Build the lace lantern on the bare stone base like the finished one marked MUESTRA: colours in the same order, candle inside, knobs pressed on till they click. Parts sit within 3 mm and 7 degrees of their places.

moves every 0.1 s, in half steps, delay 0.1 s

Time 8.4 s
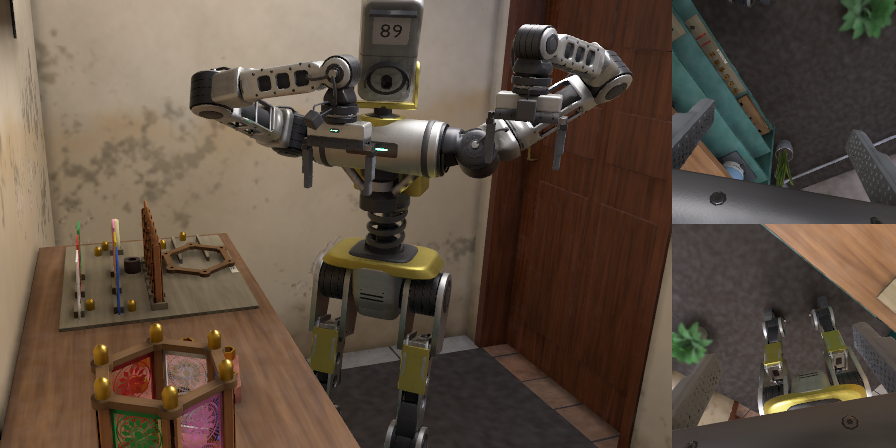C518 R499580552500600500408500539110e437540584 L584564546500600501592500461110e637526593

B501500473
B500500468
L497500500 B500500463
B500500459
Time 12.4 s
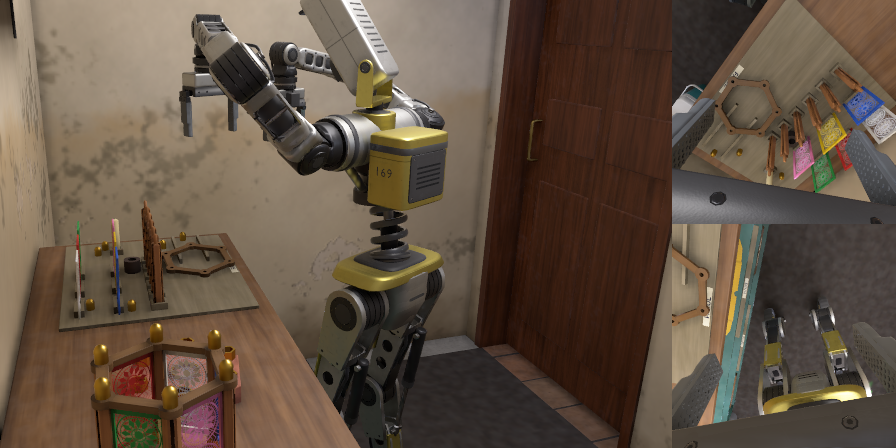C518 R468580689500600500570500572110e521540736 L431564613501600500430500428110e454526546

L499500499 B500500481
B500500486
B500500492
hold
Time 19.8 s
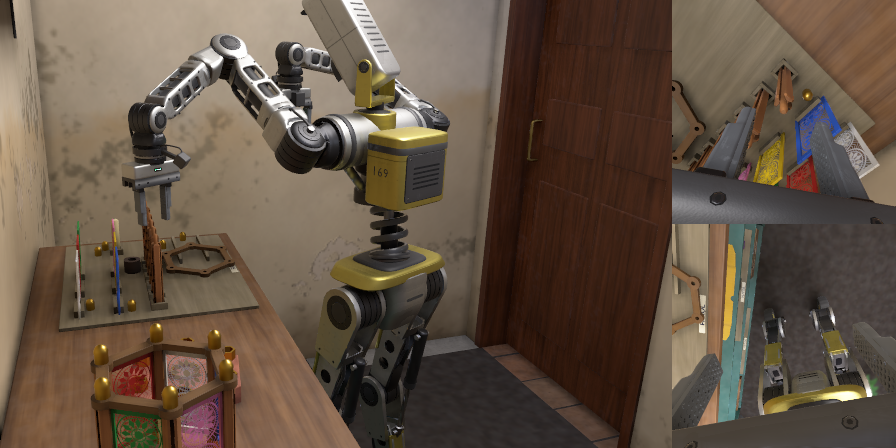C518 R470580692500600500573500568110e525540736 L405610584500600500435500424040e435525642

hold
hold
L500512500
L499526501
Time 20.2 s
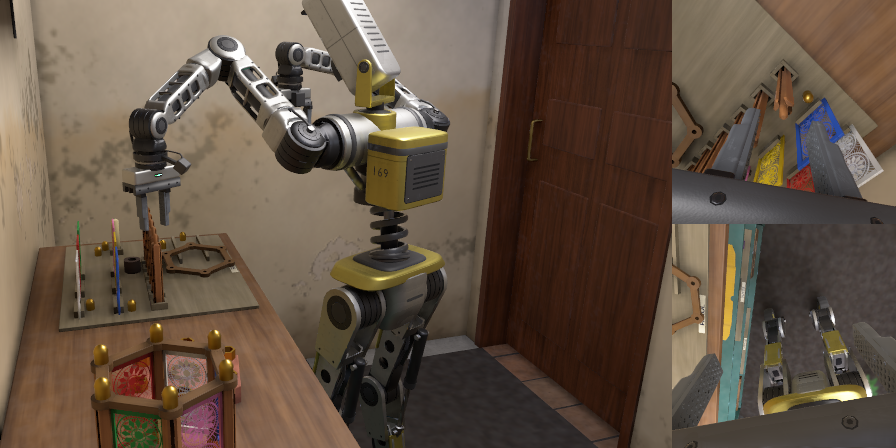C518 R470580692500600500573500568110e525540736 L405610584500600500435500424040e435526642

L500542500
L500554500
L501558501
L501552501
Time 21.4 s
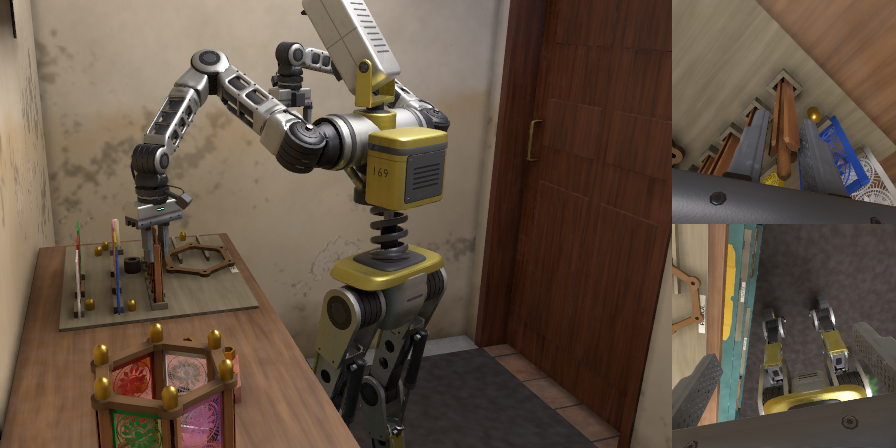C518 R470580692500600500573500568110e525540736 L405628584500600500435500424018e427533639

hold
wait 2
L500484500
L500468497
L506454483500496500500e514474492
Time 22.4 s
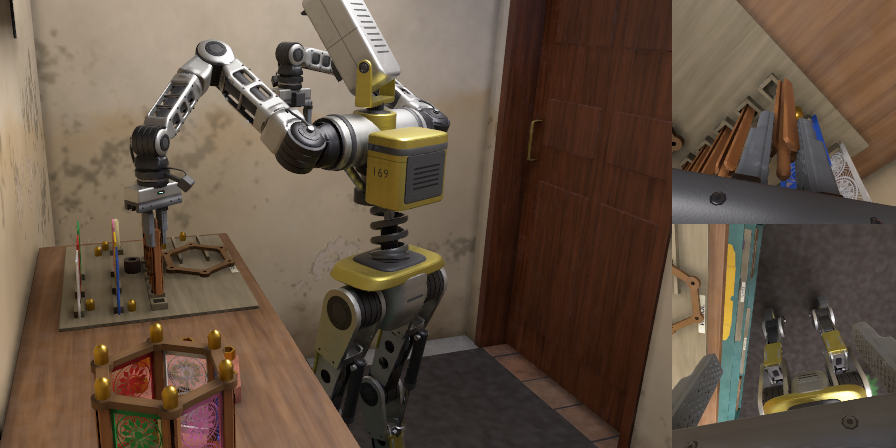C518 R470580692500600500573500569110e525540736 L408617574500600500442500418018e427527632

L533494404500476500500
L533494404497476500500
L533494404499476499500e476504418
L533494404500476500500
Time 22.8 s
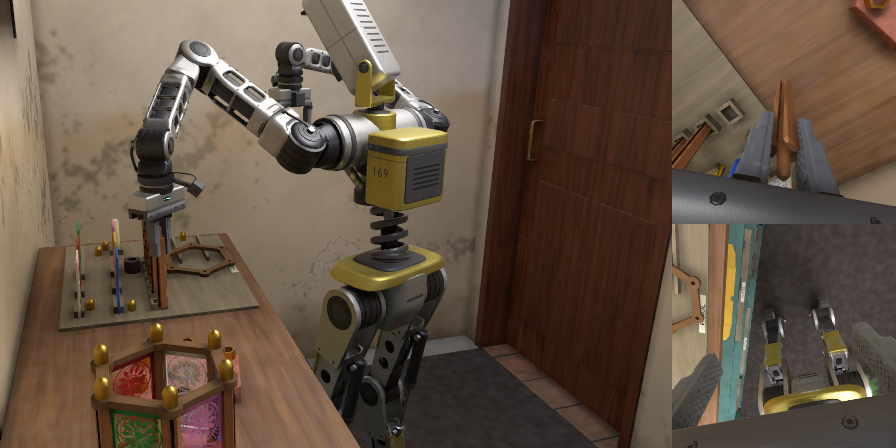C518 R470580692500600500573500568110e525540736 L417615550500600501460501408018e420528614

L534494403499476501500
L534494403497476500500
L533494404499476499500
L533496404500476500500
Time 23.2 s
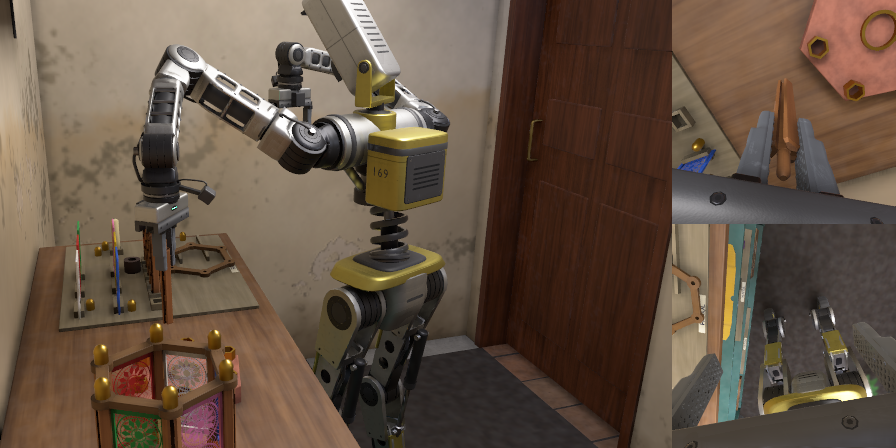C518 R470580692500600500573500568110e525540736 L424613528501600500478500402018e417532594

L533496404500476500500
L533496404499476501500
L533496404499476501500
L533496404500476500500
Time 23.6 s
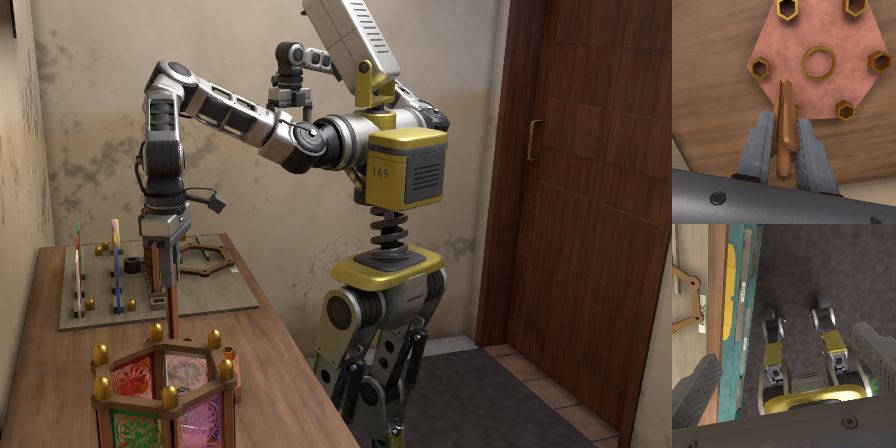C518 R470580692500600500573500568110e525540736 L432612507500600501497501400018e418540575

L531496403499476501500
L531500406497476500500
L530504416497478500500
L519512442499486501500
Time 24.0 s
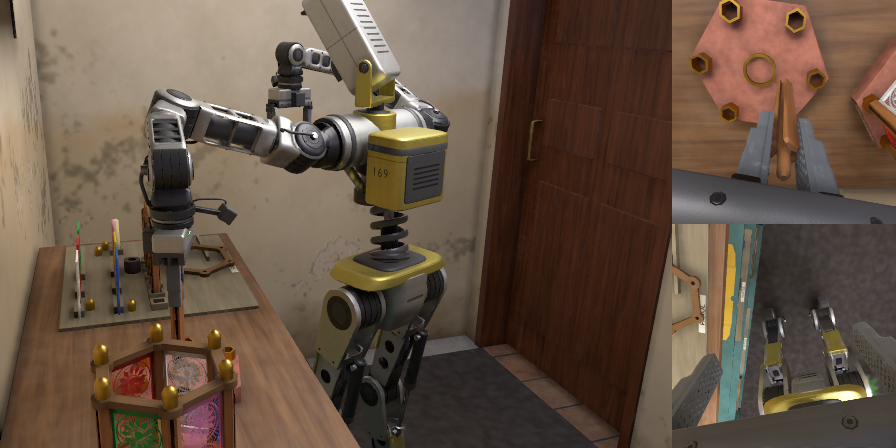C518 R470580692500600500573500568110e525540736 L439612487500600500514500401018e424553557

L510518470500492500500
L504512487
hold
hold
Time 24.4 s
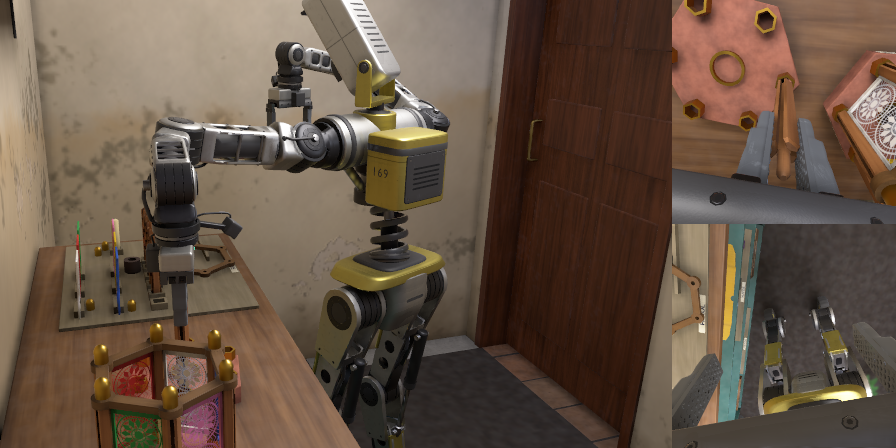C518 R470580692500600500573500568110e525540736 L440615483500600501518500402018e426559553

hold
L497508500
L497516500
L499522499
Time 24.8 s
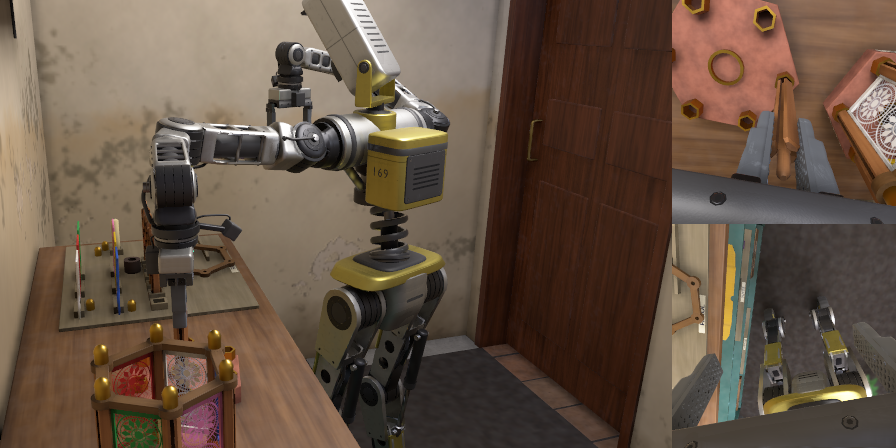C518 R470580692500600500573500568110e525540736 L440617483500600500518500402018e426559553

L500524500
L500524500
L500520500
hold
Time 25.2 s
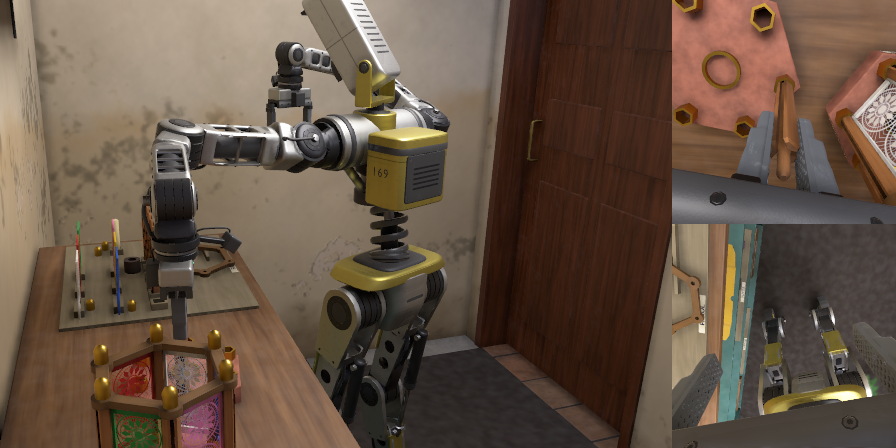C518 R470580692500600500573500568110e525540736 L440622482500600500518500402018e426560553

L500504500
hold
hold
L500504500500500500517
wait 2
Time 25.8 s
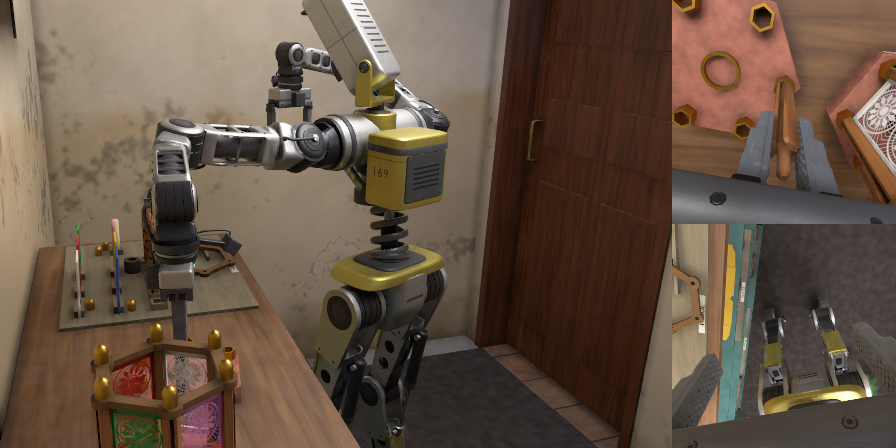C518 R470580692500600500573500568110e525540736 L440622483500600500518500402036e426560553

hold
L500490500
L499476499
L499452499
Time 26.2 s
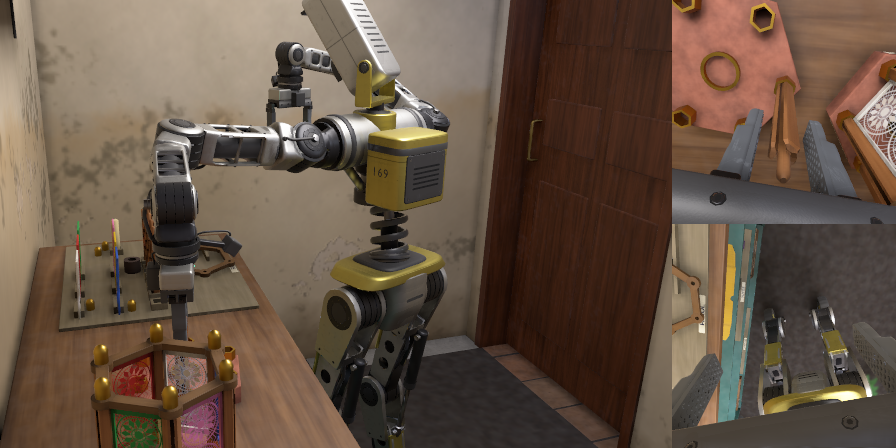C518 R470580692500600500573500568110e525540736 L440620482500600500518500402035e426559553

L500424500e500484506
L496416510500502500500
L490430527500506500500
L484452549500512500505
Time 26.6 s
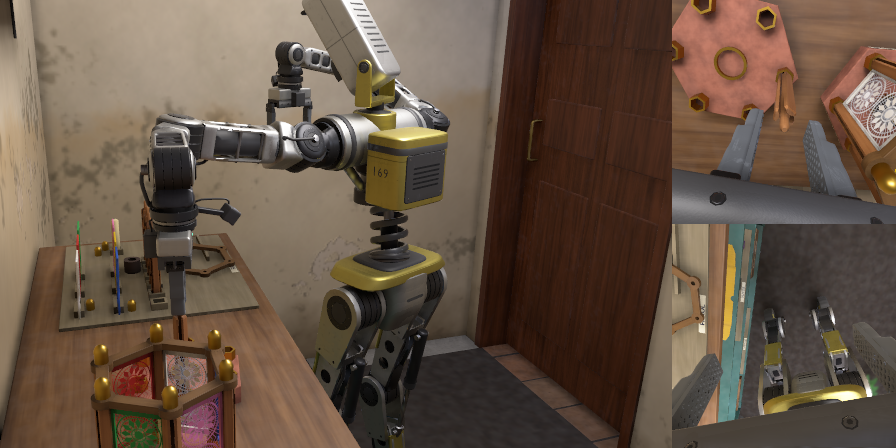C518 R470580692500600500573500568110e525540736 L439604485500600500516500401035e425553556

L475478575500516500500
L467496593500520500500
L466504600500522500500
L466506600501522499500
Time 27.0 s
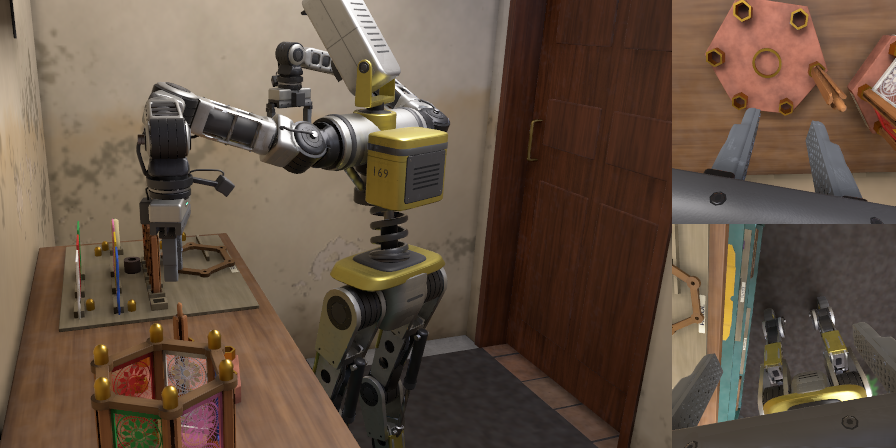C518 R470580692500600500573500568110e525540736 L433601501500600499503499400040e418540575

L467506598501522499500
L469506597503520500500
L466504597503520500500
L466504597500522500500
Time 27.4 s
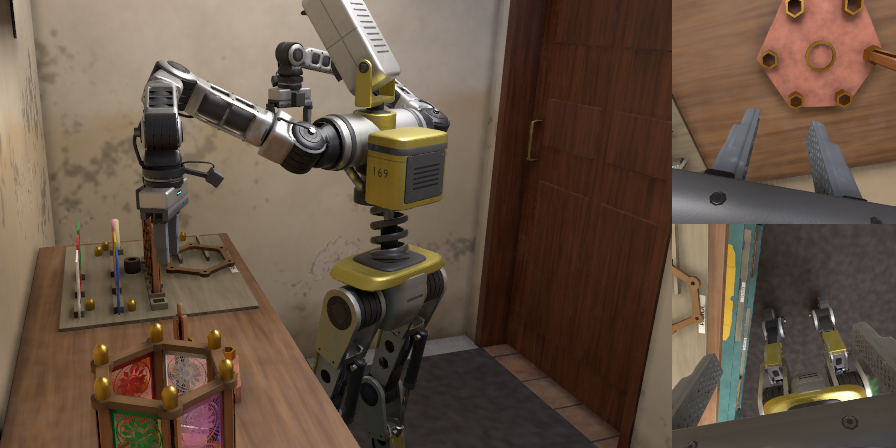C518 R470580692500600500573500568110e525540736 L426603523500600500487500401040e415535596

L466504597500522500500
L466504597501520499500
L466504597501520499500
L467506598501522501500
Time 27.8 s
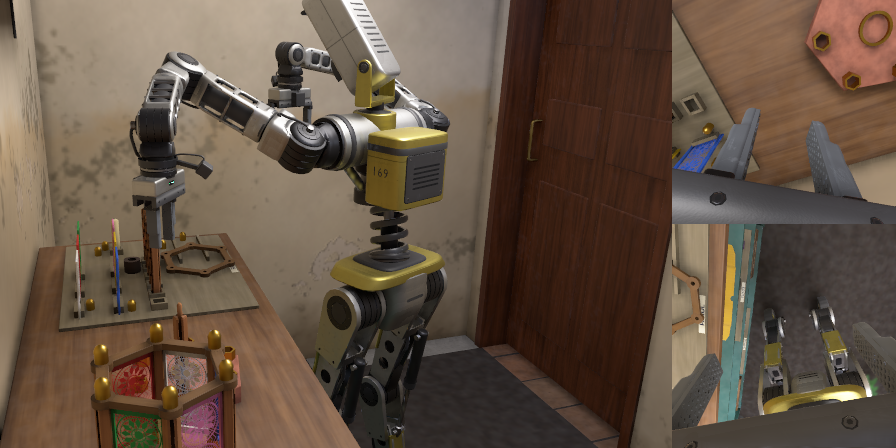C518 R470580692500600500573500568110e525540736 L418604545501600499471500404040e417533618

L467506598501522501500
L466504597503520500500
L466504597501520499500
L466504597500522500500
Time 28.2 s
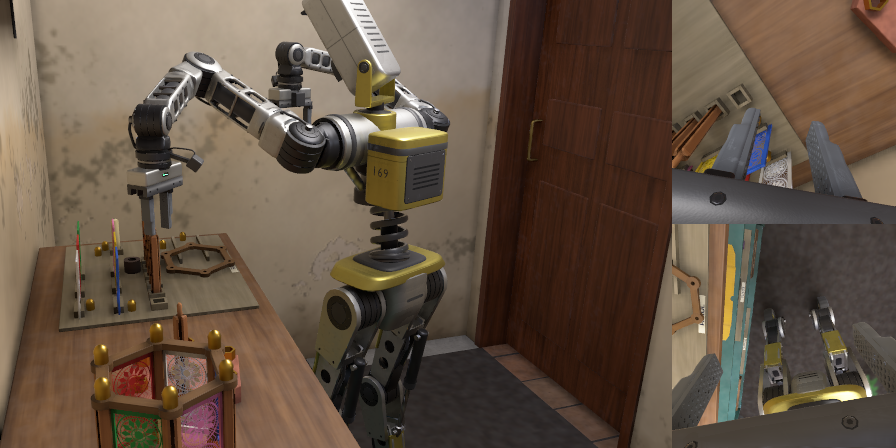C518 R470580692500600500573500568110e525540736 L411605567500600500456500410040e425535638

L466504597501522501500e548508570
L467506596501520501500e548510562
L469510591500520500500e547512555
L475516575501516499500e533516540
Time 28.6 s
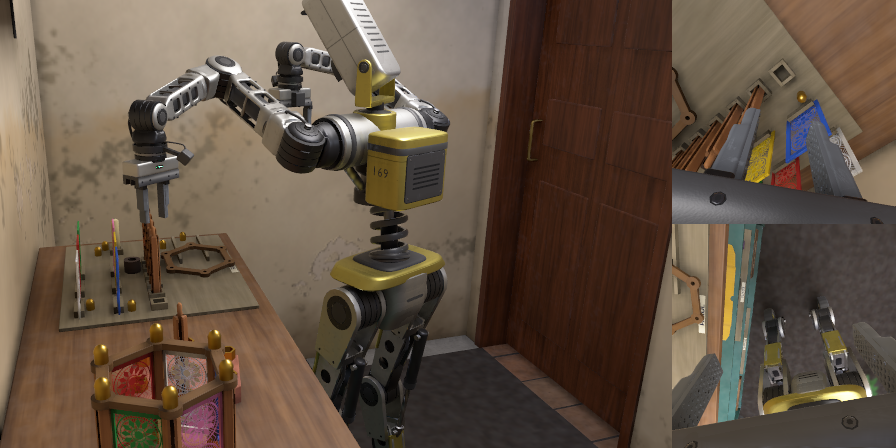C518 R470580692500600500573500568110e525540736 L402607591500600499440500420040e436538653

L482520545503510500500
L491518520
hold
L500502500500500500500
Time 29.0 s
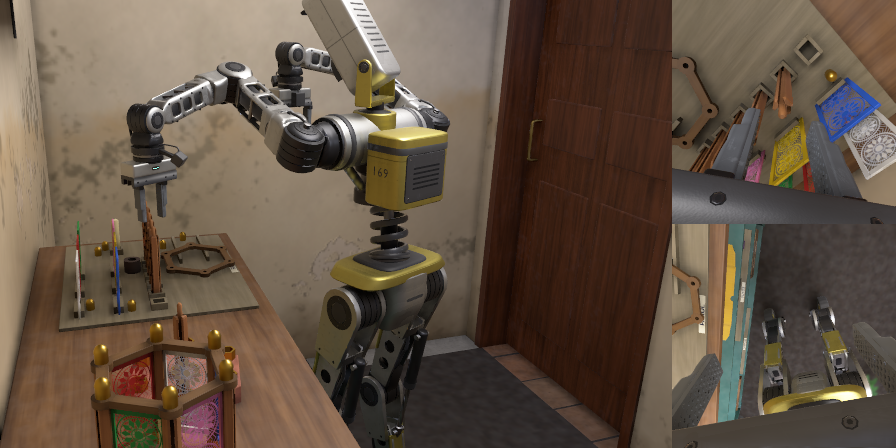C518 R470580692500600500573500569110e525540736 L400610597500600500436500423040e438541656

hold
hold
L501512499500502500500
L503526500500504500500
L501542501500504500500
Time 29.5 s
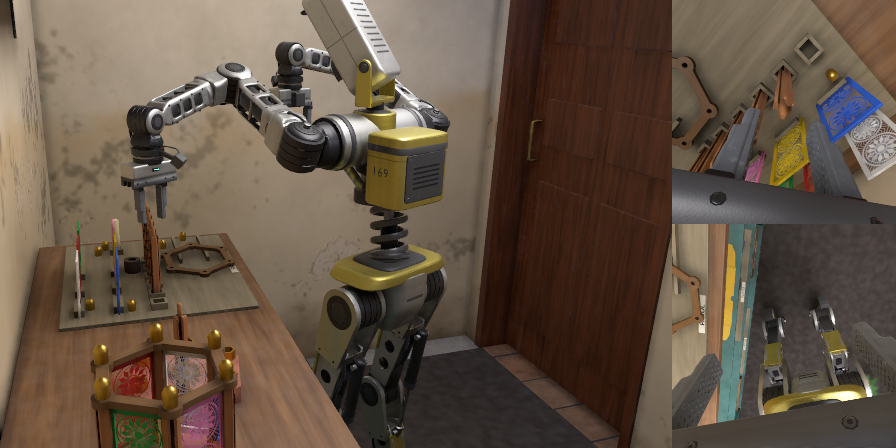C518 R470580692500600500573500568110e525540736 L400613597500600500435501424040e437542656

L500554500
L500558500
L500552500
L500538500
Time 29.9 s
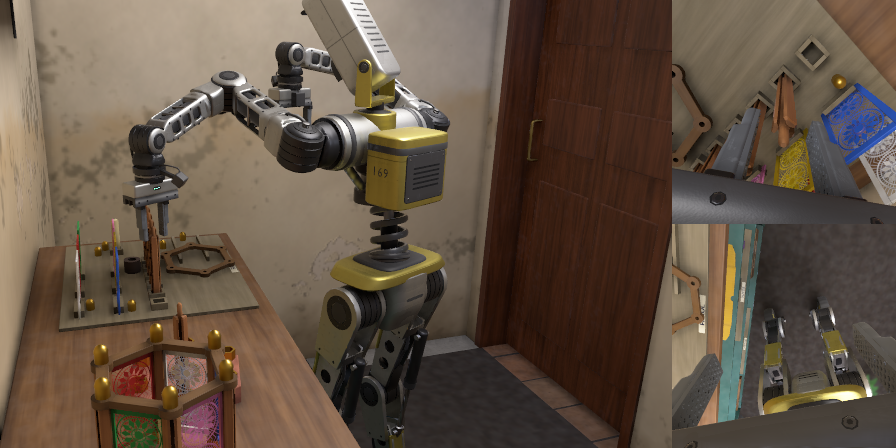C518 R470580692500600500573500568110e525540736 L400624597501600500434501425040e434548656

L500526500
hold
hold
L500500500
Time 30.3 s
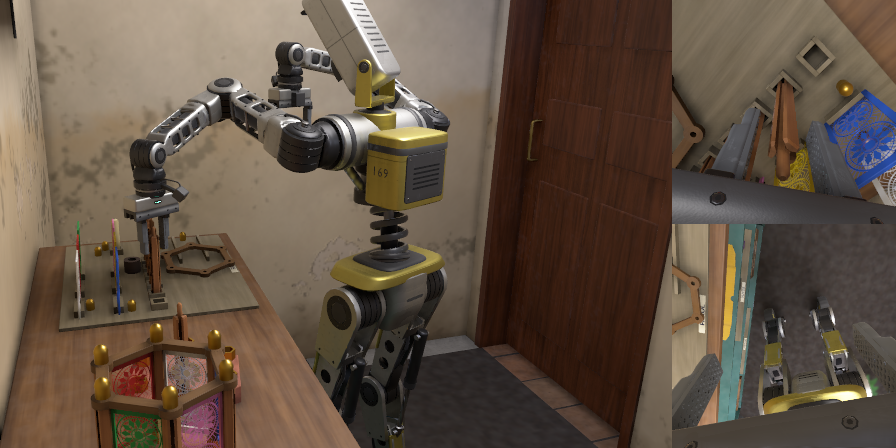C518 R470580692500600500573500568110e525540736 L400628597500600500434500424040e433550656

L500500500500500500460
hold
hold
hold
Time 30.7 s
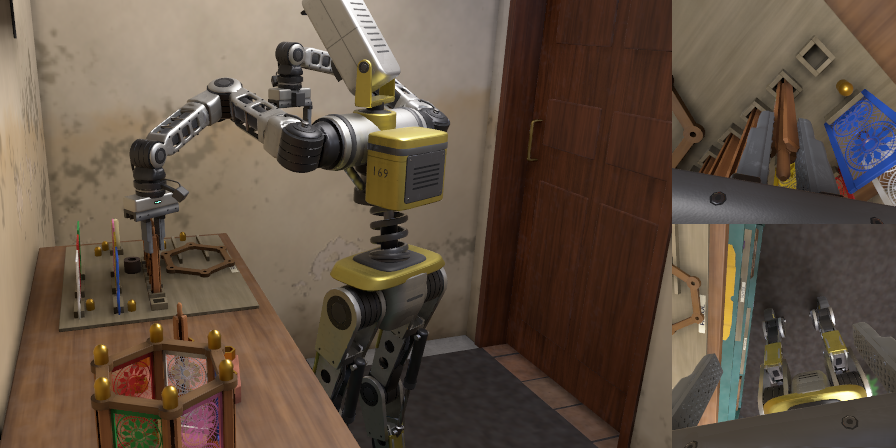C518 R470580692500600500573500568110e525540736 L400628597500600500434500424018e433550656

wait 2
L500484500
L500468497
L505452482e502466487
L508448462500502500500
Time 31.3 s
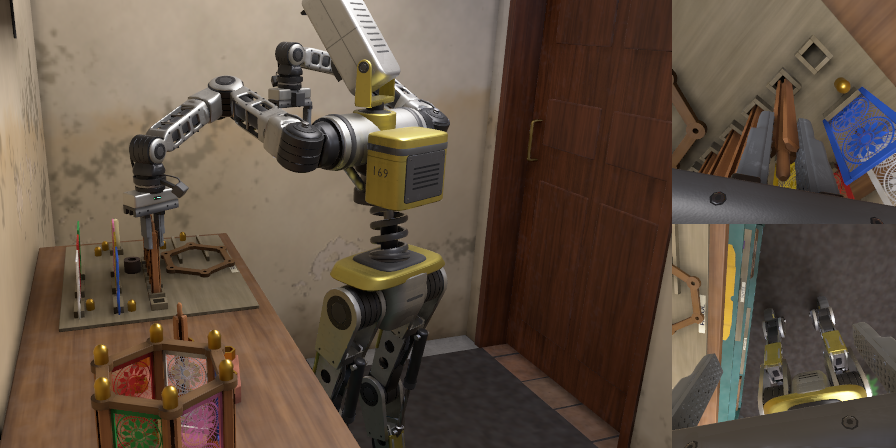C518 R470580692500600500573500568110e525540736 L400623596500600500434500425018e434546655

L511462434500504500500
L516480410500504500500
L517490400500504500500
L519494398
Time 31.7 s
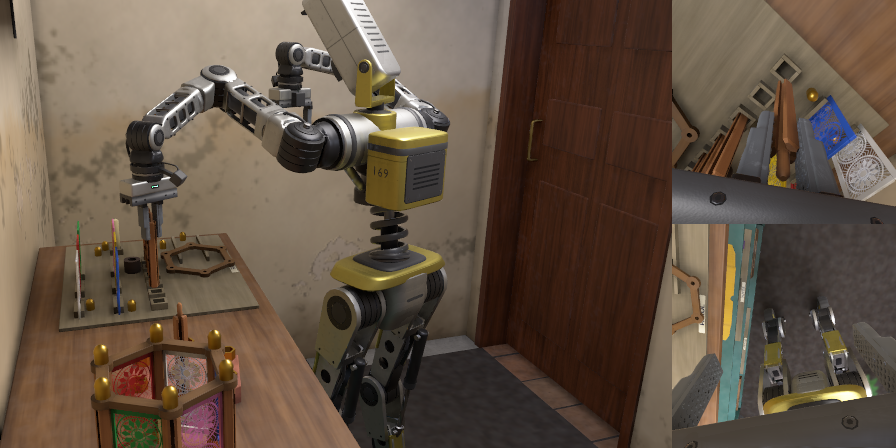C518 R470580692500600500573500568110e525540736 L403616580500600501433501426018e425541643

L519496398499504501500
L519496398499506501500
L519494398
L519494398500504500500
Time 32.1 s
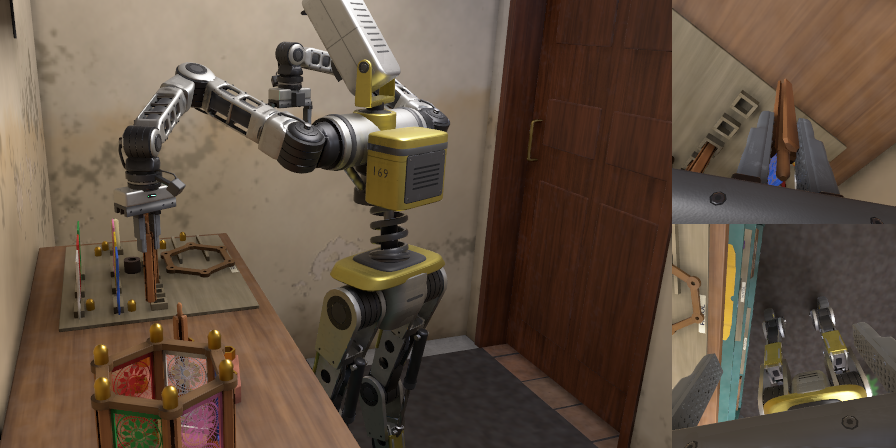C518 R470580692500600500573500568110e525540736 L408615558500600501430500429018e416540623

L519494398499504499500e480496405
L519496398499504499500
L519496398499504501500
L519494398499504501500
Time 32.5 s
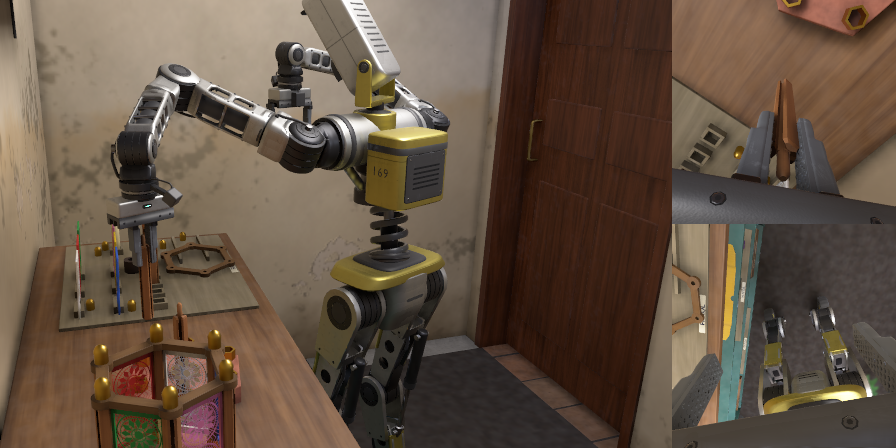C518 R470580692500600500573500568110e525540736 L412614532500600501428501431018e412540601

L517494400499504501500
L519494398499504501500
L519494398500504500500
L519496398500504500500
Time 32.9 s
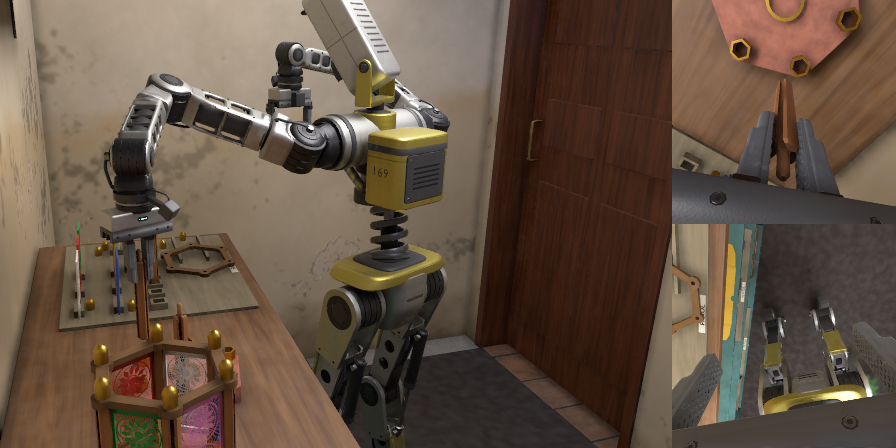C518 R470580692500600500573500568110e525540736 L416612512500600500426501433018e414545580

L517498403499504501500
L516502410
L511512439499502501500
L505518468
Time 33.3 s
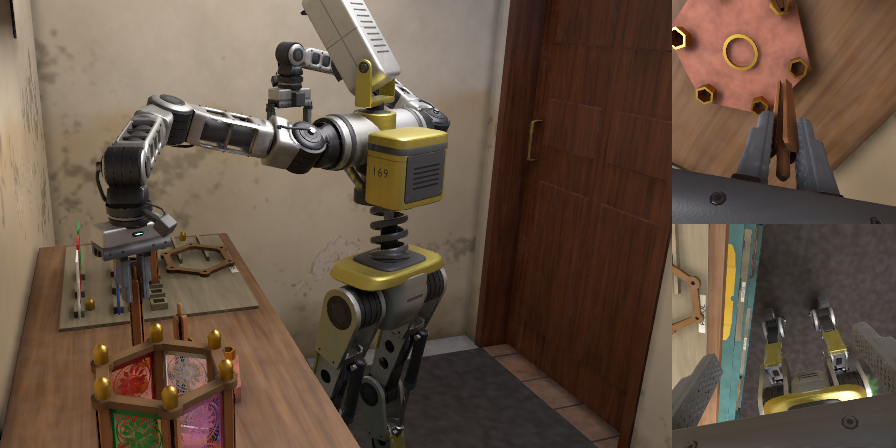C518 R470580692500600500573500568110e525540736 L420613492501600501424501435018e420554563

L502510487
L500502497
hold
hold
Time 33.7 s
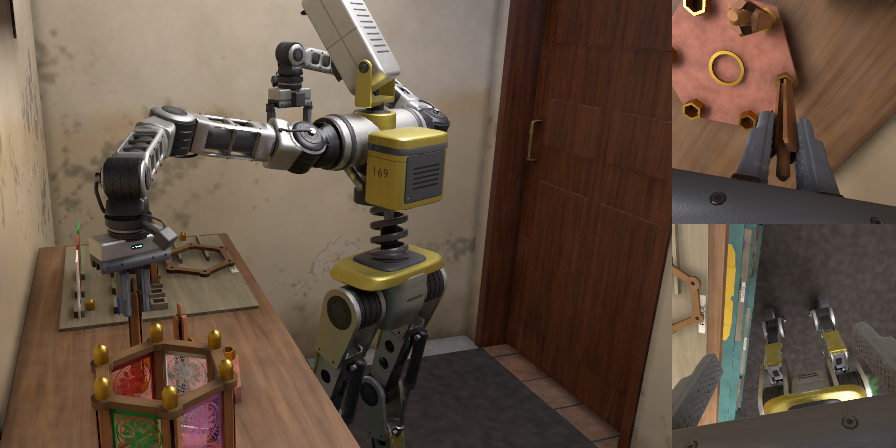C518 R470580692500600500573500568110e525540736 L420615489500600500424500435018e421555561

hold
L499508501500502500500
L497518503
L499524501
L500524500
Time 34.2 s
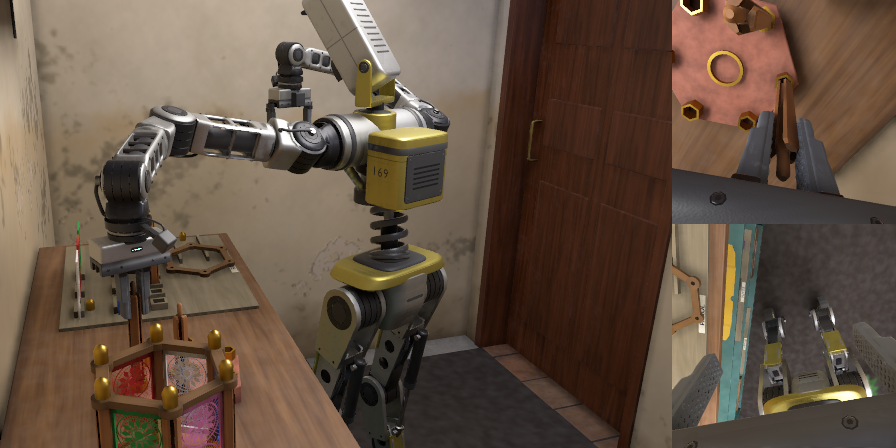C518 R470580692500600500573500568110e525540736 L420617490500600500423500436018e421555561

L500524500
L500520500
L499512501
hold
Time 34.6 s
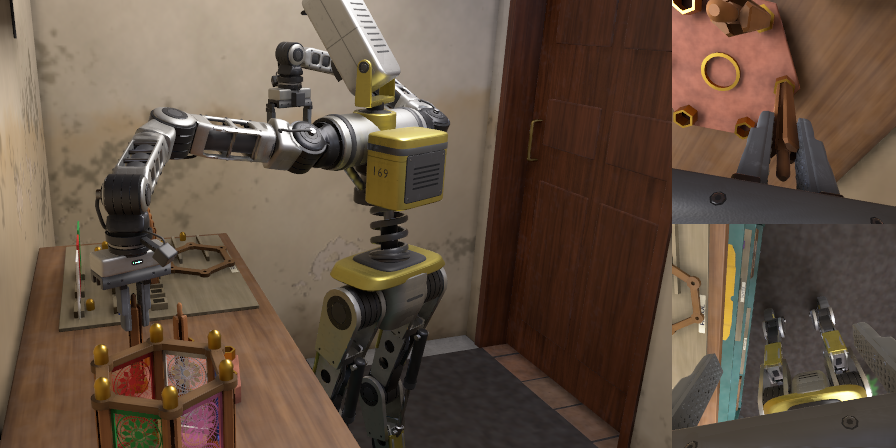C518 R470580692500600500573500568110e525540736 L420622490500600500423500436018e421556561

hold
L500504500500500500517
hold
hold
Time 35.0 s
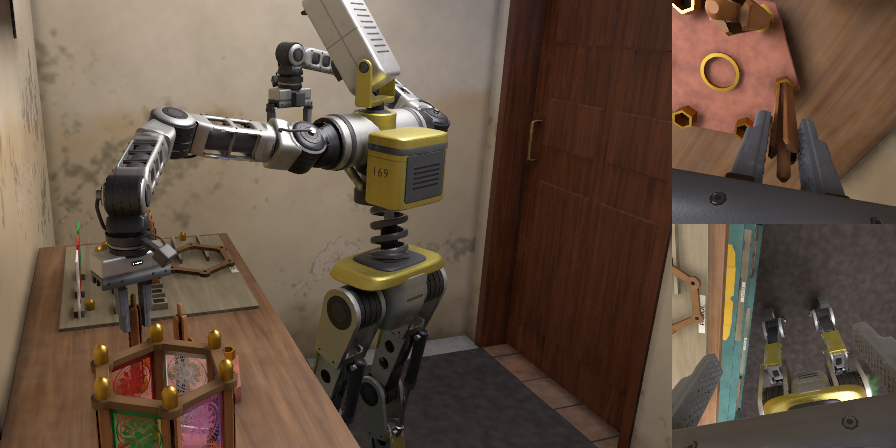C518 R470580692500600500573500569110e525540736 L420622490500600500423500436035e421556561

hold
L500498500
L499484499
L499466499
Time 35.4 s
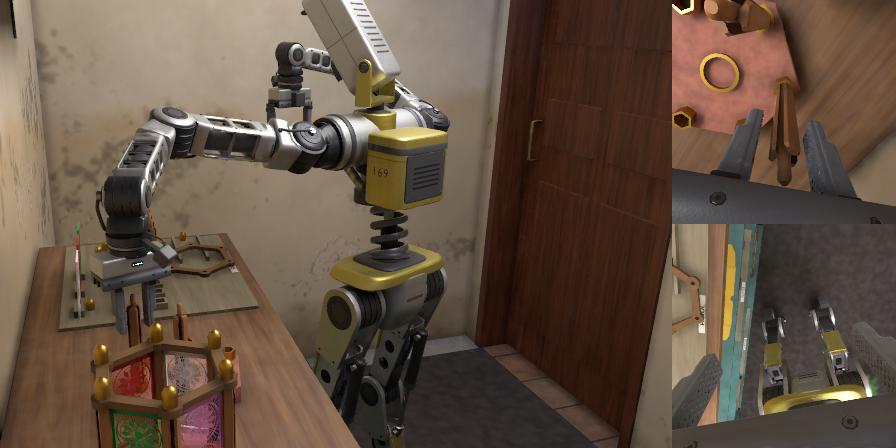C518 R470580692500600500573500568110e525540736 L420622490500600500423500436035e421556561

L500438500
L500416506
L495420521
L491440539500498500505
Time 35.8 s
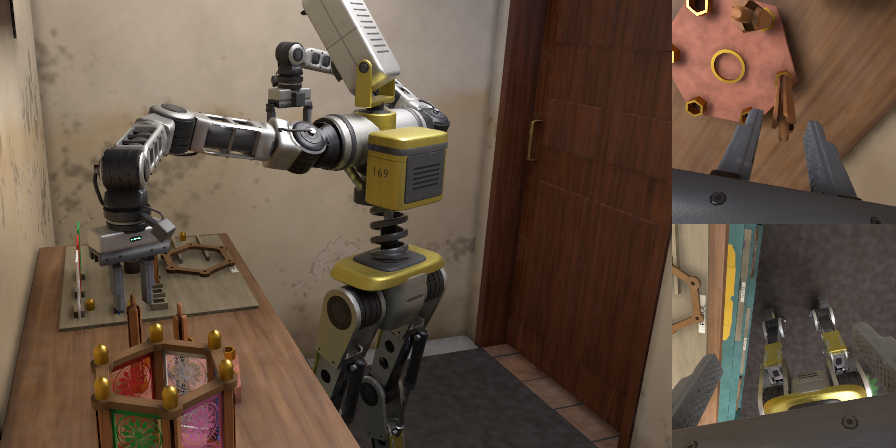C518 R470580692500600500573500568110e525540736 L420607491500600499423500436035e420552564

L486468566500496500500
L483490589501496499500
L480502600501496499500
L480506603501496499500
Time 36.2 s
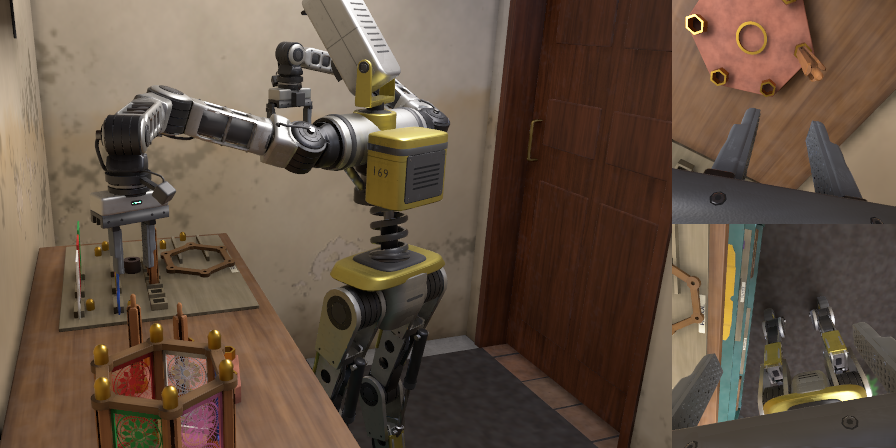C518 R470580692500600500573500568110e525540736 L417601507500600500425500434040e414544582

L480506603501496499500
L480506603501496499500
L480506603500496500500
L480506603500496500500
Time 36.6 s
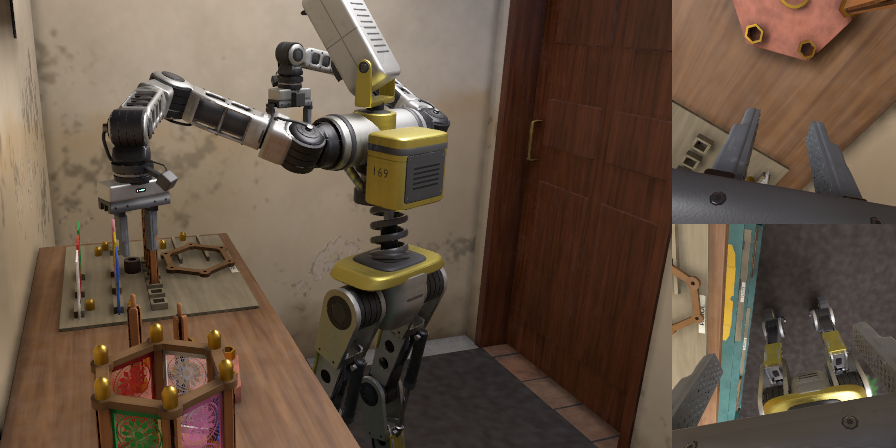C518 R470580692500600500573500568110e525540736 L412603530500600500427500432040e412542604

L480504603503496500500
L478504601503496500500
L478506601500496500500
L480506603500496500500
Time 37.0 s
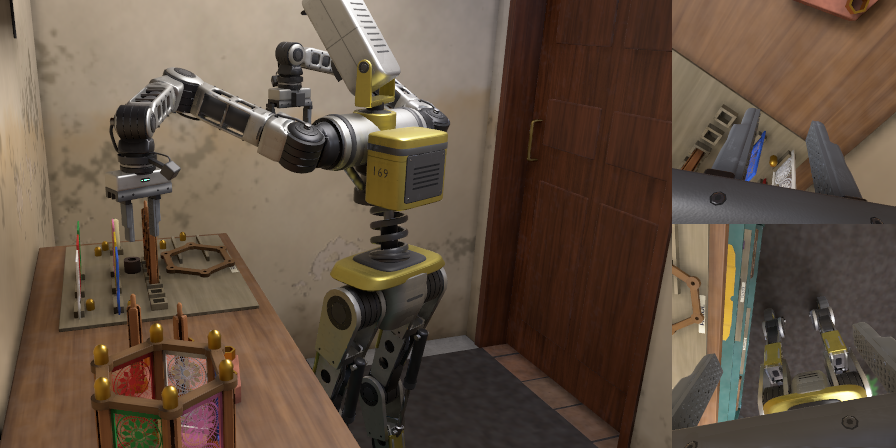C518 R470580692500600500573500568110e525540736 L407604555500600499429499429040e416543627

L480504603501496499500
L480504600501496499500
L478504601500494500500
L478506601
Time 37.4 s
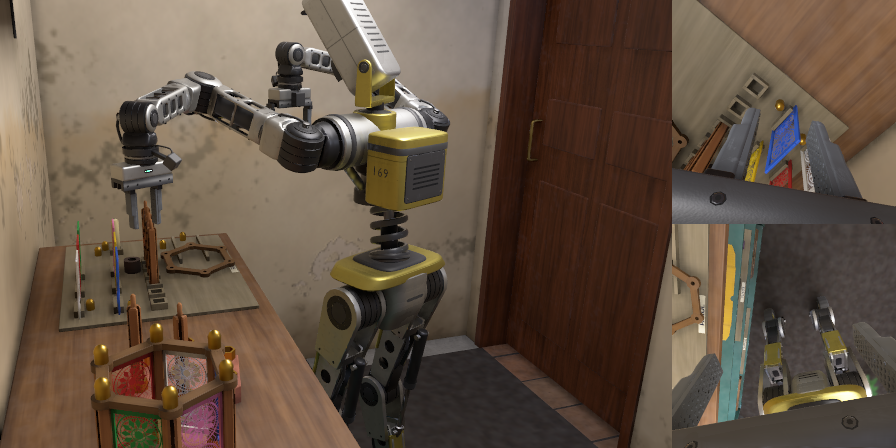C518 R470580692500600500573500568110e525540736 L402605578500600499432500427040e425547647

L478506601503496500500
L480506600503496500500
L480508597500496500500
L483510592500496500500
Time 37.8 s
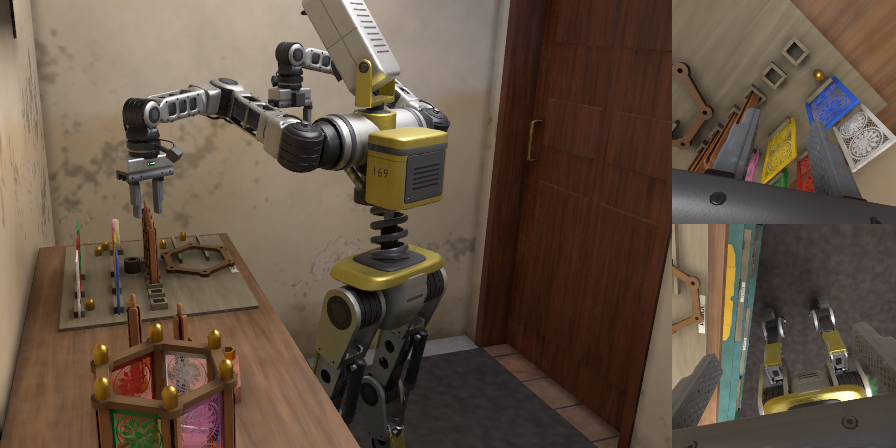C518 R470580692500600500573500568110e525540736 L398607600500600499434500425040e438552661

L488516565
L492522532
L497516511
hold
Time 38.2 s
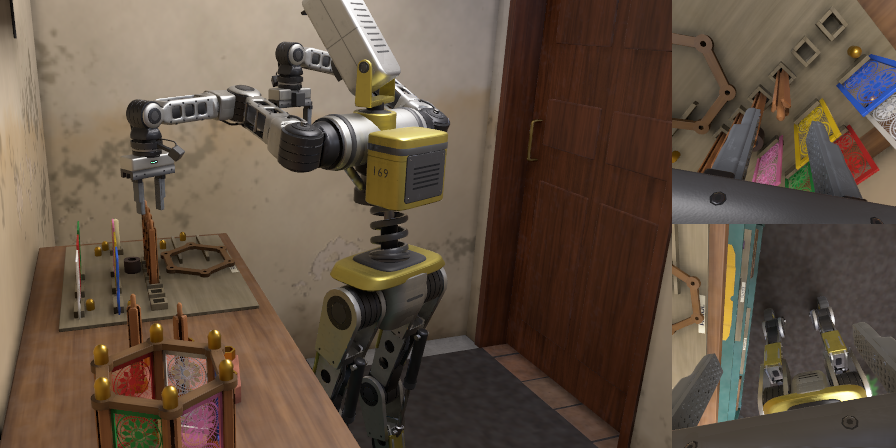C518 R470580692500600500573500569110e525540736 L396610610500600500435500424040e443555665

L500500500
hold
hold
L497510500500498500500
L496524501
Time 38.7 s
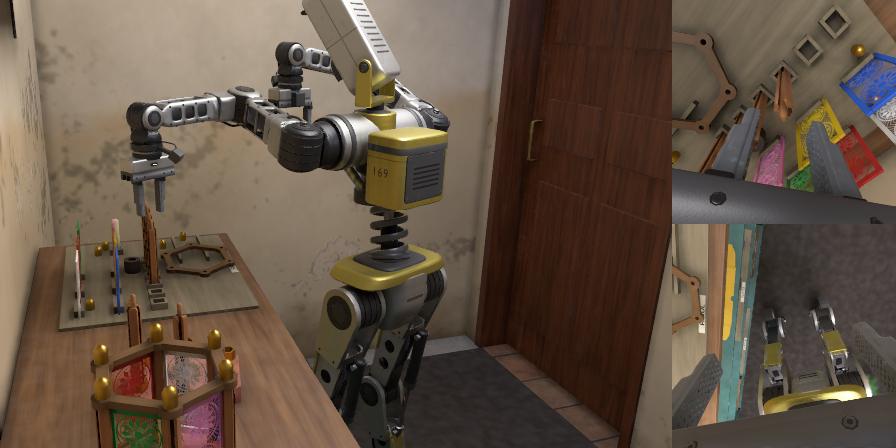C518 R470580692500600500573500568110e525540736 L396611610500600500435500424040e442556665

L499542501
L500554500
L500556500
L500552500
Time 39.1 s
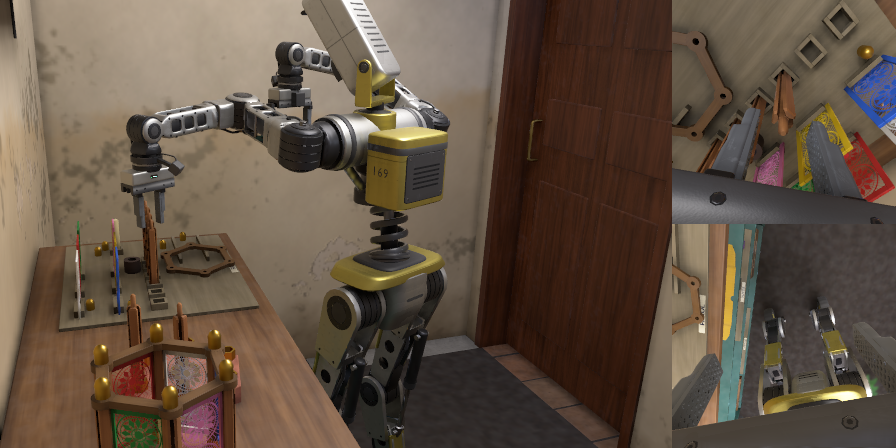C518 R470580692500600500573500568110e525540736 L395620610500600500436500423040e441562665

L500540500
L500526500
hold
L500502500
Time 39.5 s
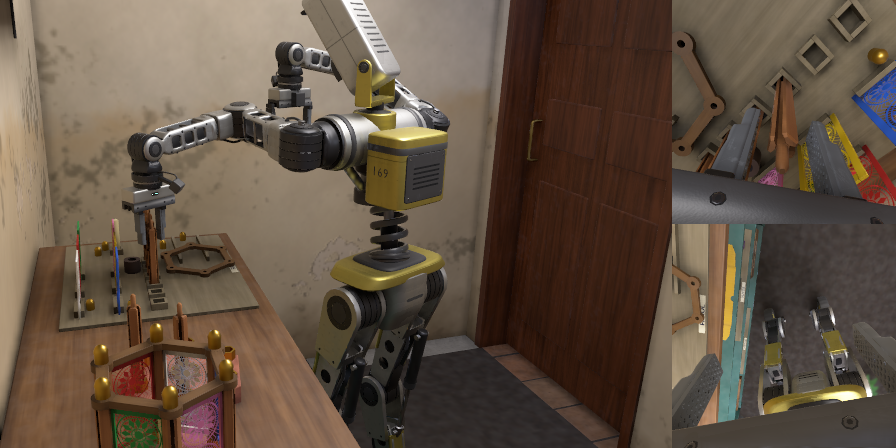C518 R470580692500600500573500568110e525540736 L395628610500600500436500423040e441565665

L500500500500500500460
hold
hold
hold
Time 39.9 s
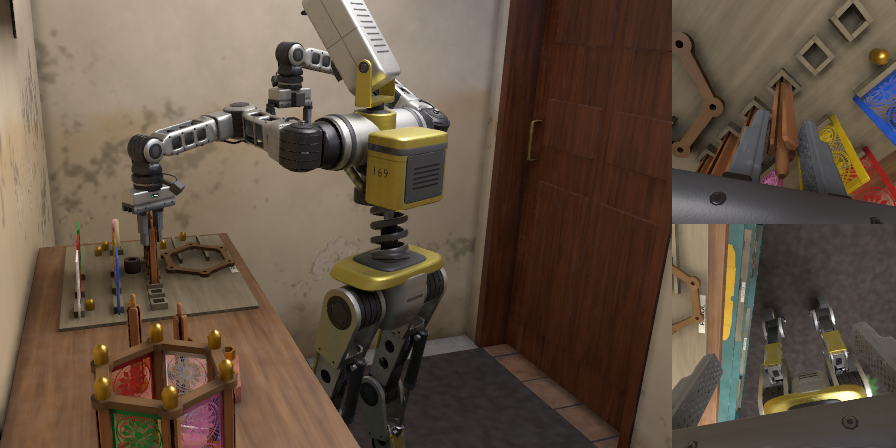C518 R470580692500600500573500568110e525540736 L395628610500600500436500423018e441565665

hold
hold
L500482500
L501464496e500472497
L512452480
